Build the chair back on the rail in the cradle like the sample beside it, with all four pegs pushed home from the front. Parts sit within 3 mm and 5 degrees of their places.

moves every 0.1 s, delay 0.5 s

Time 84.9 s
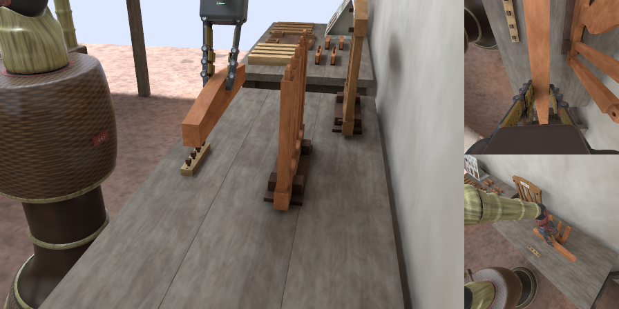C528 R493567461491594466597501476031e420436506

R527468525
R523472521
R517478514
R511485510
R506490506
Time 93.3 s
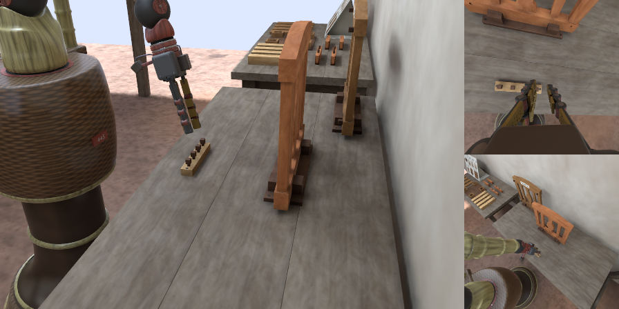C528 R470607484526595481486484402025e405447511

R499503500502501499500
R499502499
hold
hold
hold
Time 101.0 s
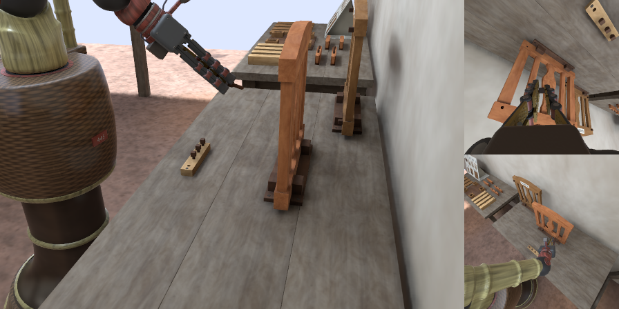C528 R493570461573567511468519593012e390447501

R507494493503512492500
R505497497502508494500
R503498498502506496500e503506501
R502498499501504497500
R501499500500503498500
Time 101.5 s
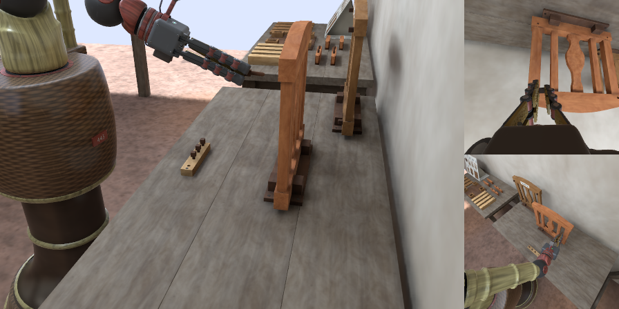C528 R502562450589545491507507600012e387454504

R500499500500502499500
R500498500500501499500
hold
hold
hold
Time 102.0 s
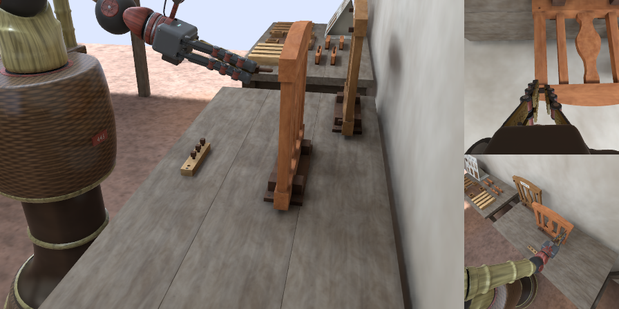C528 R505560447591536478523501597012e386458506

R499498500501500500500
R501498500501501501500
R503498499501500501500
R503497499501500501500
R503498499501500502500
R503497499
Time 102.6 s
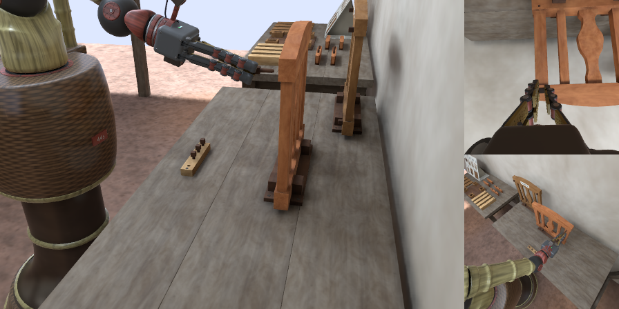C528 R506560447591535476525501597012e386459507

R503497499501500501500
R502499499
R502499499
R502498499
R502498499
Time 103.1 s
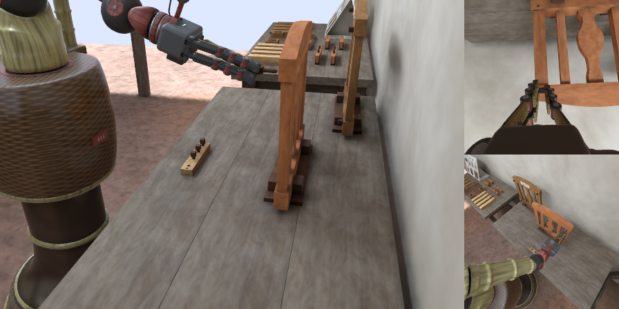C528 R507560447590537477525499597012e387458506

R503498499500500501500
R504497499
R504497499500500502500
R504497499
R503497499501500501500
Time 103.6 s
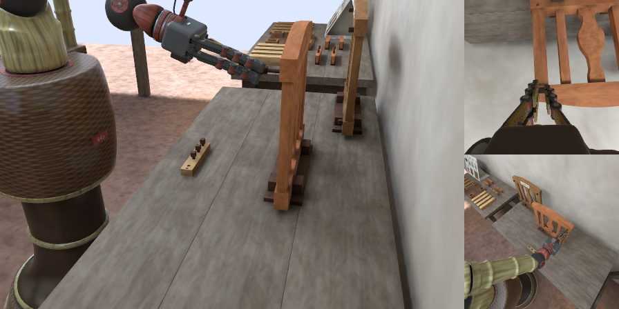C528 R509560446589538477525499597012e389458506

R503497499501500501500
R504497499
R504497499500500501500
R504497499500500502500
R504498499
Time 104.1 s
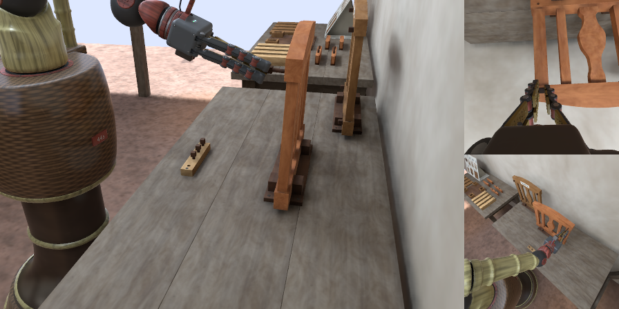C528 R512559446588541477525499597012e390458505

R504498499
R505498499
R505498498
R506498498
R506499498
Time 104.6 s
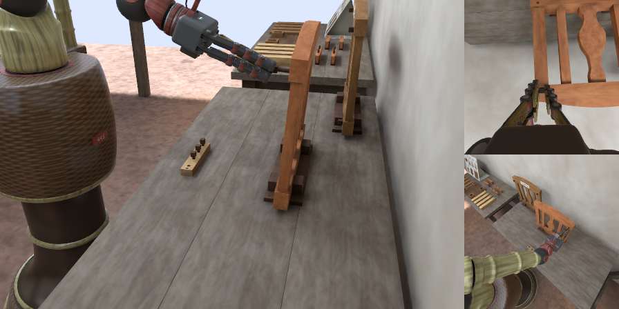C528 R514559445587544477526499597012e391457504

R506498499
R505498499
R505498499
R506498498
R506498498
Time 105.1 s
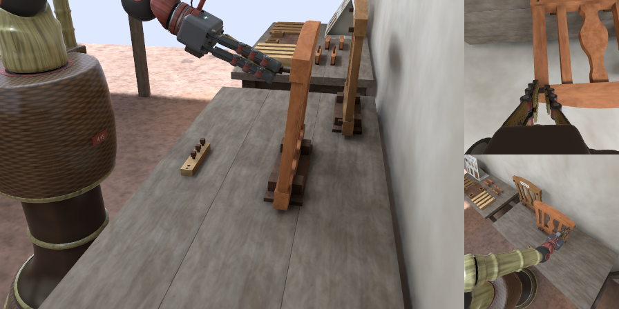C528 R517559445587544477526499597012e393457504

R505498499
R505498499
R506498499
R506498499
R507498498
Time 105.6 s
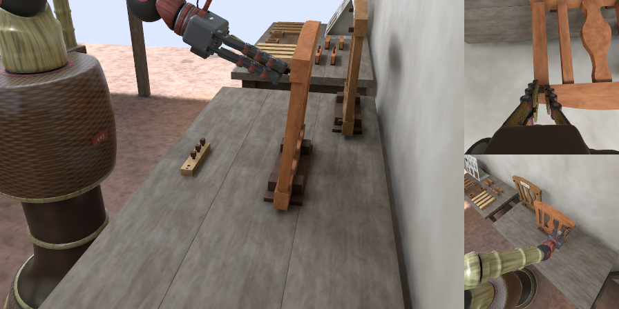C528 R519559444587544477526499597012e395458503

R507498498
hold
hold
hold
R500499500500500499500
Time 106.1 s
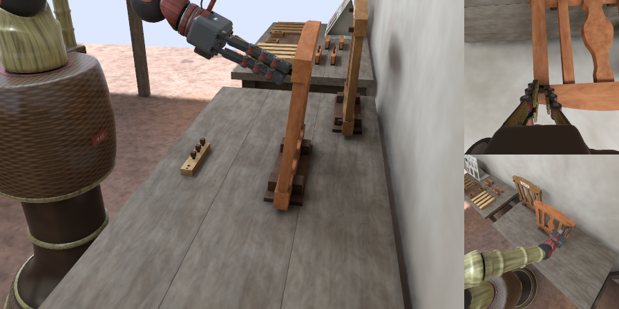C528 R521559443587544477526499597012e397458502

R494499501500500497500
R491500502499500496500
R490500503499500496500
R488500504499500495500
R488500503499500495500
R491500502499500497500
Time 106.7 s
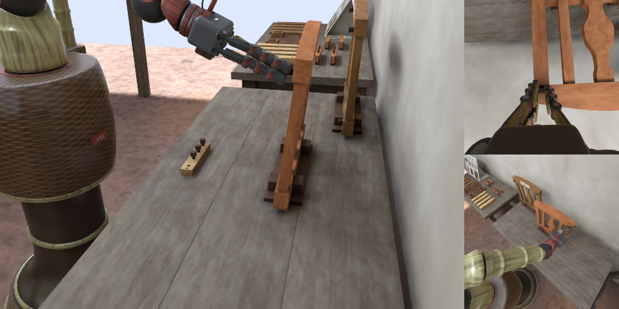C528 R521559443587543477525499597012e396459502

R495499501499500498515
R497499501
hold
hold
hold
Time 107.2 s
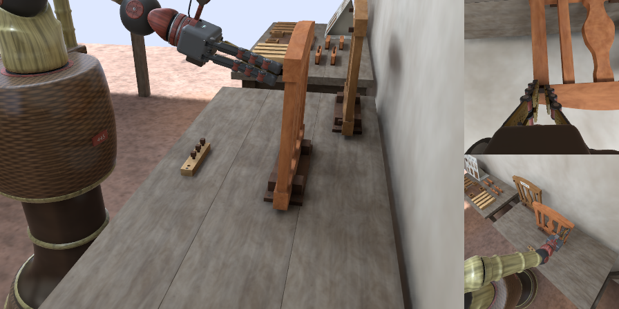C528 R516560445591535477526499597012e393461503

hold
R498498500
R494497501500499500500
R490496503498498500500
R487496505494495502500
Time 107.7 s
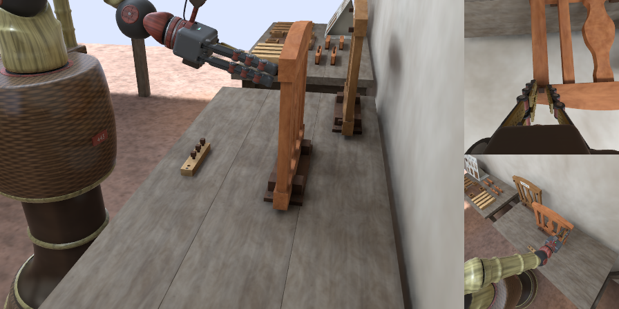C528 R515560445591533476526499597025e393462503

R486496507490492503500
R487500508484488505500
R490504510480484507500
R491509513478482508500
R490511515477481508500
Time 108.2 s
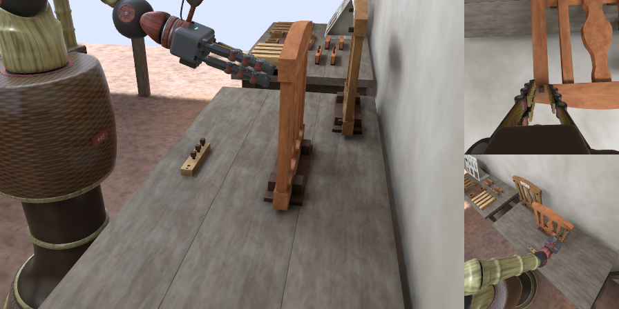C528 R513560446591533477524500597027e391461504

R488512517477481508500
R487513518478481508500
R487515519479480508500
R488516520479480508500
R487517520479480509500
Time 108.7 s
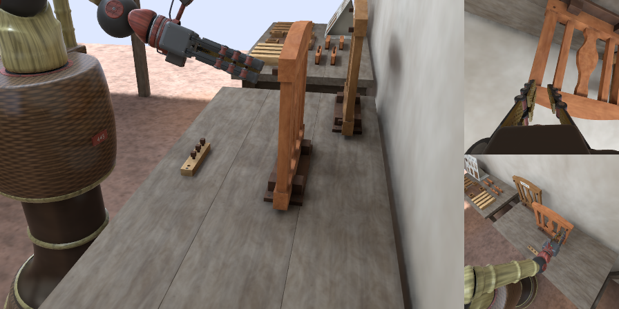C528 R507563452592538490495535593027e388460504

R486517521479479509497
R485518522479478508500
R484520523480479508500
R484521522480479509500
R484521522480478509500
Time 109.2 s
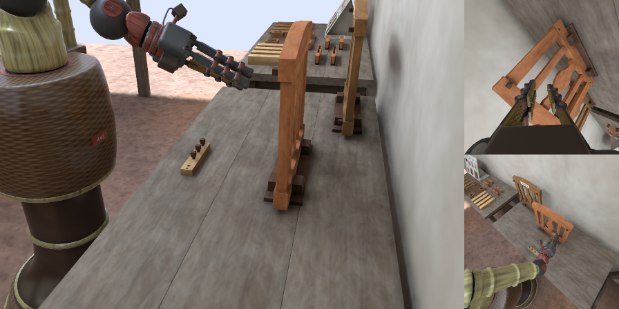C528 R500571461586550505458565563027e386460505

R483522522481478508500
R482523521481478508500
R482523520481478508500
R482523519481478508500
R481524518481478509500
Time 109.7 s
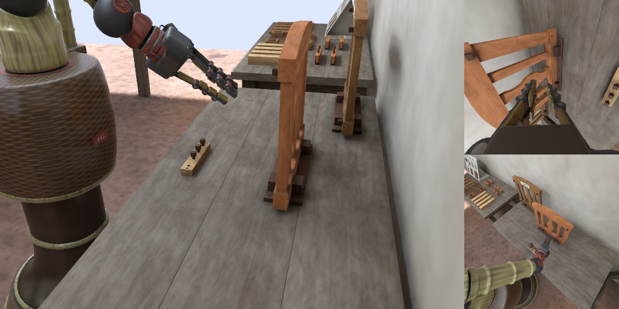C528 R493581472575565514433572518024e386459507

R482524517481477508500
R483525516482477508500
R482526514482477508500
R484524511482478507500
R485524510482478506500
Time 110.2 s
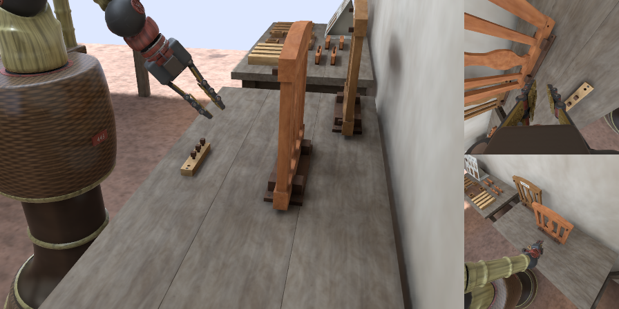C528 R484594483558580515428559463024e386459509

R488522508484480506500
R491520506486483505500
R495514502490487504500
R495510501493491503500
R497505500496494502500
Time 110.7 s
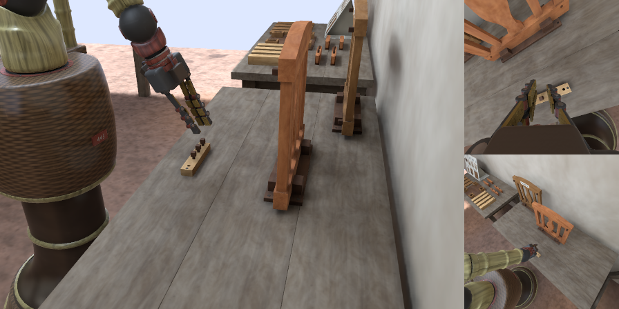C528 R474610492540592504451525417024e393460512

R498503500498496501500
R499500500499498500500
R498500500499499500500
hold
hold
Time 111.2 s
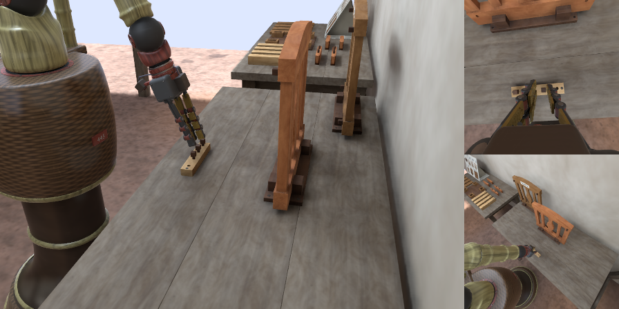C528 R471619494533594494472504404024e401461511

hold
R499502499
R499507498499500500500
R499511498
R499512499
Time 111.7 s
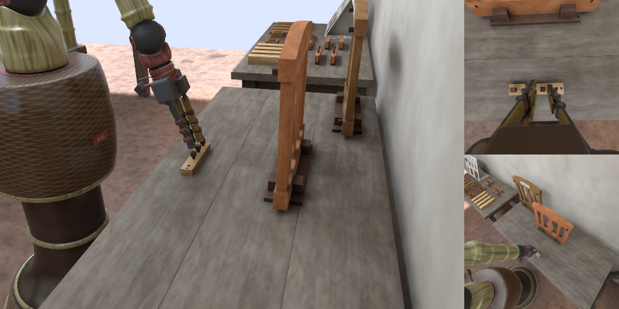C528 R471620494532594493477501403024e403461511

R499508499
R498504500
hold
hold
hold
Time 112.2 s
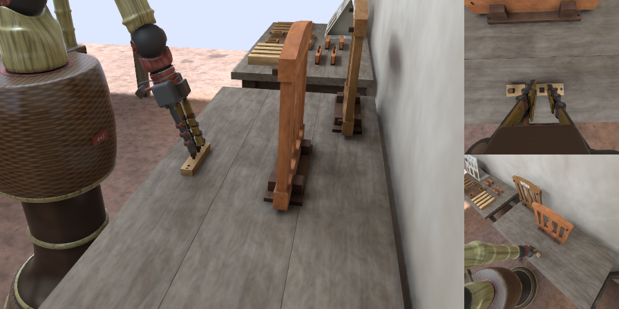C528 R471623493532594492477500403024e404464511

R499499499500501499476
hold
R499498500500500500500
hold
R499499499
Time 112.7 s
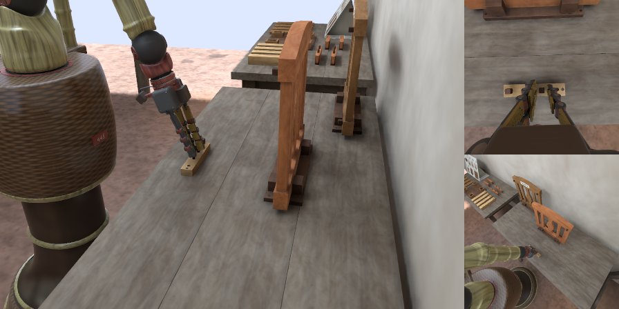C528 R471626493532594492477500403024e404467511

hold
hold
hold
hold
hold
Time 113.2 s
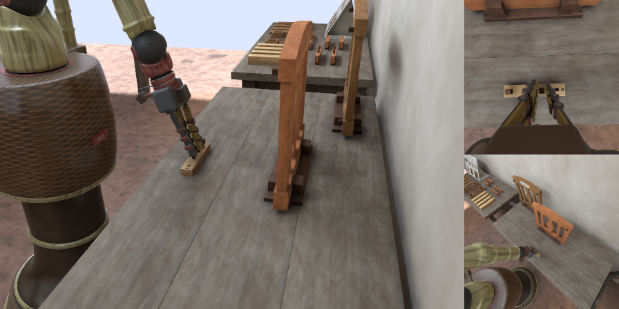C528 R471626493533594492476500403014e404467511

R499499500
R499496500
R499493500
R499489500
R499486499
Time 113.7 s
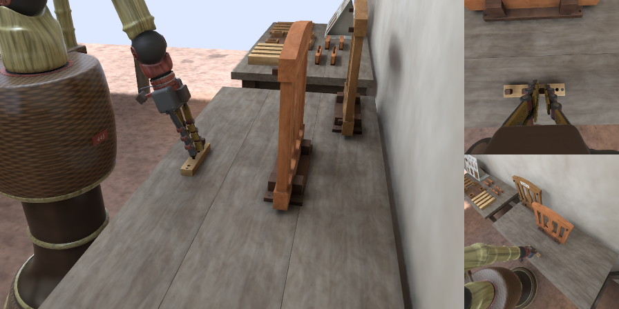C528 R471626493533594492476500403012e403467511

R499485499
R499486499
R499489500
R499492500
hold
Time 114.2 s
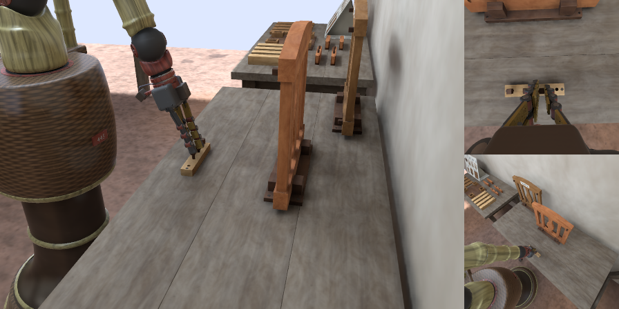C528 R471624493532594492476500403012e404465511

hold
hold
R499496499504504499500
R499494498508508498500
R498492497513512497500e485505496
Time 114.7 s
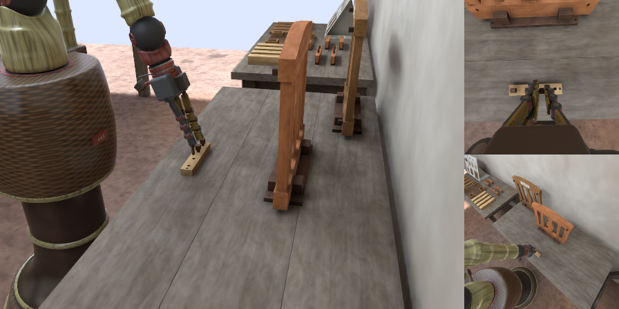C528 R471618493532594492476500403012e404459511

R498491496517516497500
R499491495520518496500
R499491494521519495500e491505489
R498491494521519493500e498503484
R498492493521519493500
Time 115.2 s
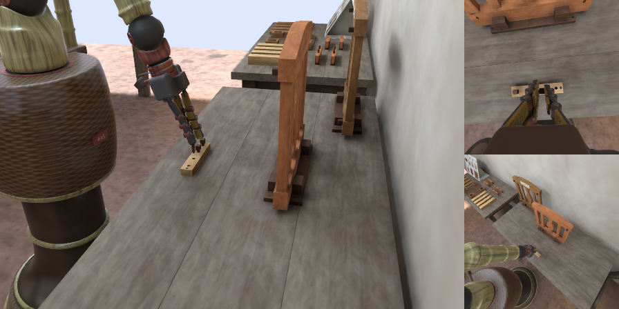C528 R471617493533594497468508405012e400460511

R498496492521519493500
R498498492522518492500
R499498490521518492500
R499500489521518492500
R500503488521518493500
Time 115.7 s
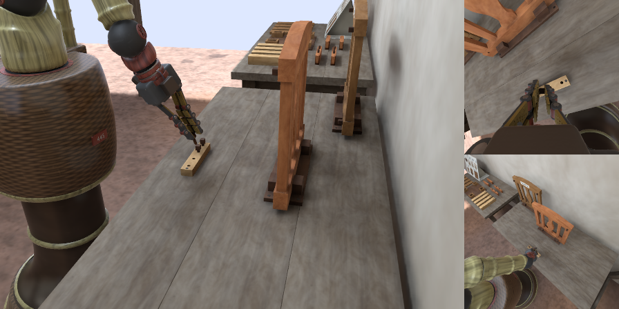C528 R471612490544588519442544431012e394461506

R501505487521519493500
R503506485521519493500
R504508484521519493500
R506509483522519494500
R508510482522519495500
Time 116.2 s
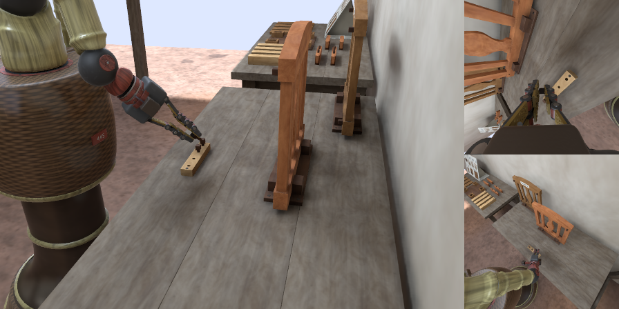C528 R470612485564570532434571477012e393469497

R510510481521519496500
R511510480521520496500
R513510479522520497500
R515510479522520497500
R518509479521520498500
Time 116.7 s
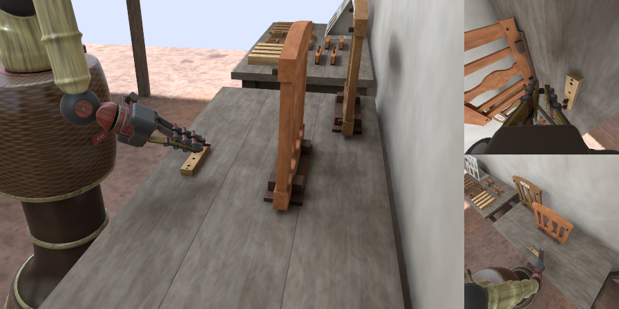C528 R474617477582548531444576531012e397483483

R519509479521520498500
R521507479521520499500
R523507479521520499500
R525506480520520499500
R526505482519519500500
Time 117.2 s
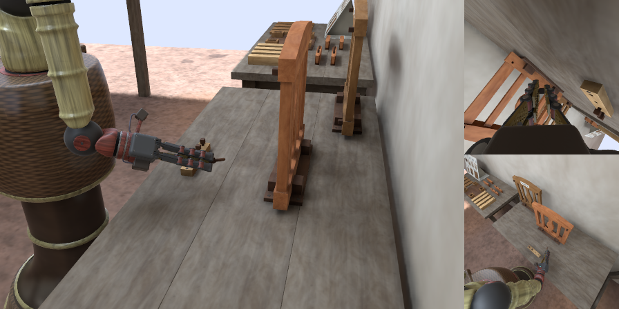C528 R481623465593533515468556576012e402497473

R525502485517517500500
R523501489514514500500
R517500494510511500500
R513499497507508501500
R508498498505505501500
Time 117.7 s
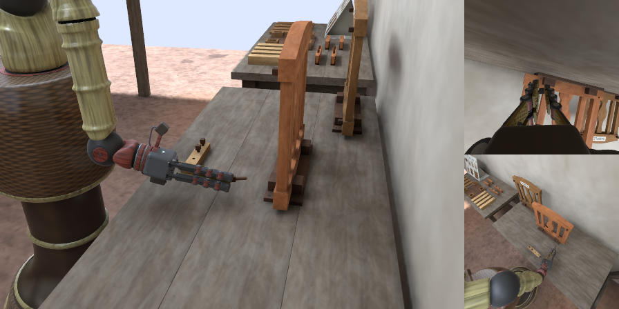C528 R493628453595530492501522598012e412505473

R505498499503503500500
R503498500
R502499500501501500500
hold
hold
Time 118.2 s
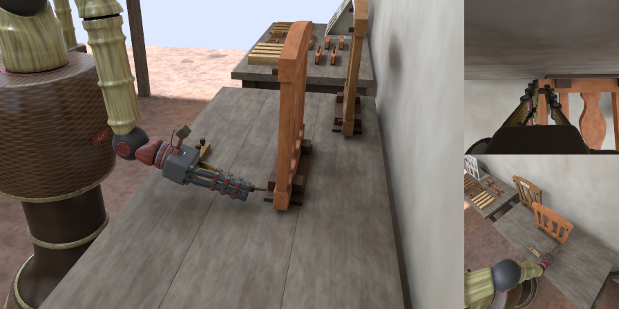C528 R503629448592533478522502597012e420505478

hold
hold
hold
R499497501
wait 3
R501498500
R502498500500500501500
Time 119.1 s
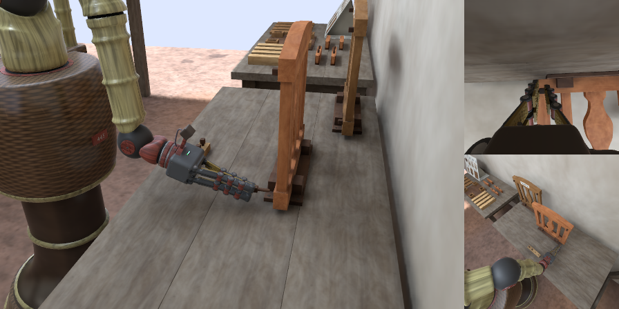C528 R505630448591534477525499597012e422504479

R503498499
R503497499500500501500
R503497499500500501500
R503497500500500501500
R503497500500500501500
R503498499
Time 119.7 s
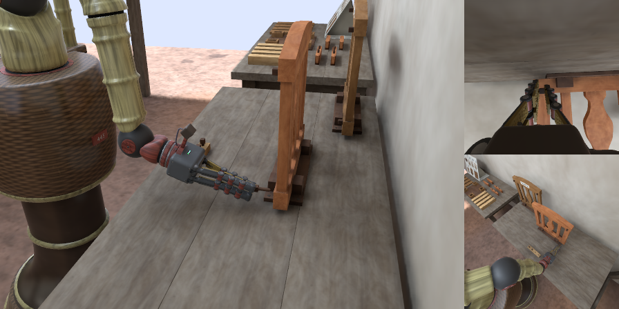C528 R505629448591535477525499597012e422504479

R503498499
R502499500
R503498499
R505498499
R506498499
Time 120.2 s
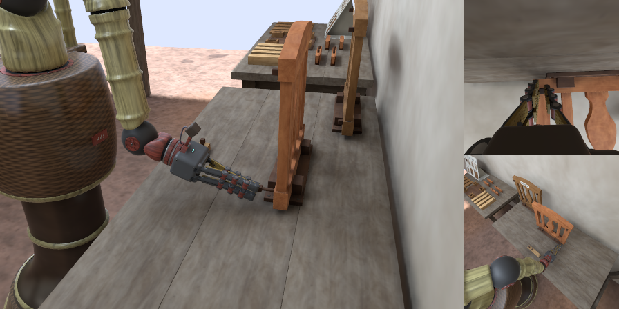C528 R507629447590536477525500597012e422503480

R507498498
R508498498500499500500
R509498498
R510498497
R511497497
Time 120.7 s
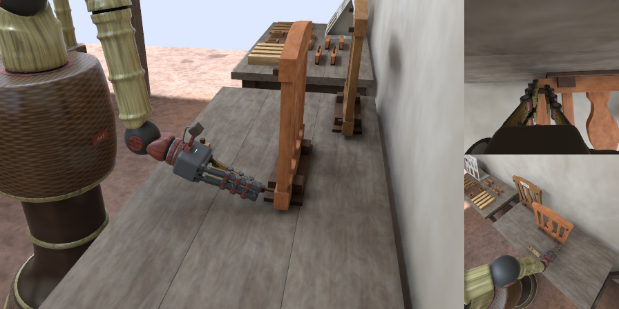C528 R509629447590537477525500597012e423503480

R510497497
R510497498
R510497498
R510497498
R510497498e507502498
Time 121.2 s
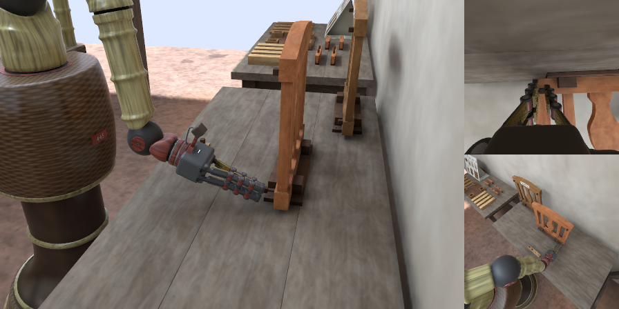C528 R511629446590537477525500597012e424503480

R511497497e507502498
R510497498e506502499
Re504502500
R499498501
hold
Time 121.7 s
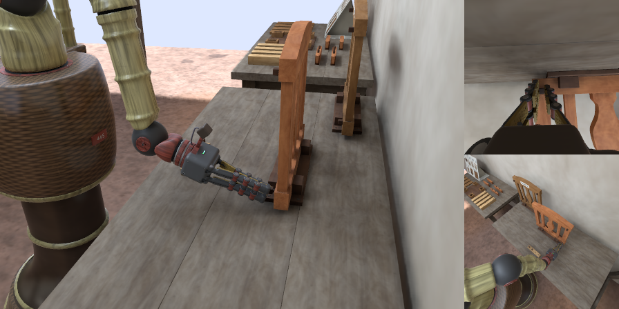C528 R513629445590537477525500597012e425504480

hold
R500497501
hold
hold
hold
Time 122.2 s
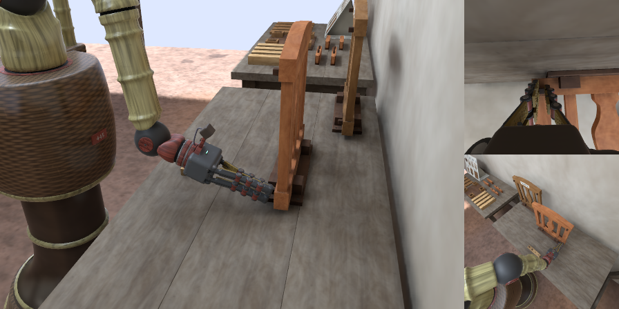C528 R515629445590537477525500597012e426504479

R500496501500500499515
hold
hold
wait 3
R498499500
R494497501499499500500
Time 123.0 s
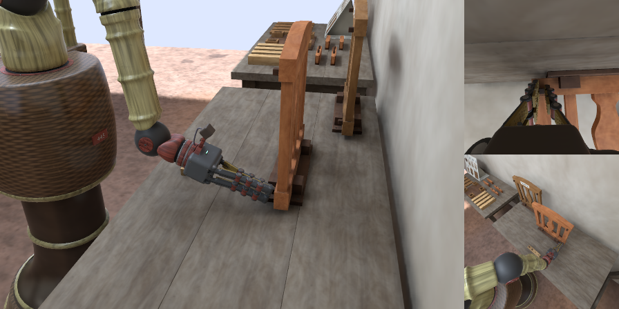C528 R515629445590537477525500597014e426503480

R490494503498498501500
R486492506495495502500
R484491509491490502500
R485490511487485503500
R488490514483481504500
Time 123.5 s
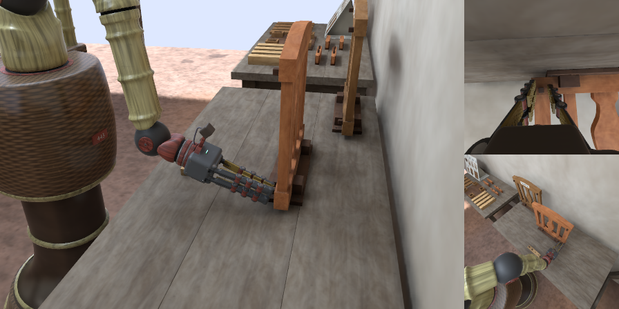C528 R515629445590536477525500597027e426503479

R489490516481478505500
R489491518480477506500
R489491520480477506500
R488491521480477505500
R488491522480476505500
